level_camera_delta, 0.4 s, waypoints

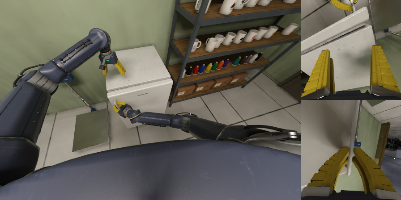R -278 716 404, -75 37 55, -59 2 -81, 8. L -253 502 549, 2 100 2, -100 2 2, 104. Camera 1471, 0 84 54, 100 0 0

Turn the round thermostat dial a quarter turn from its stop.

R542501413497479500492 L547509473518505482471
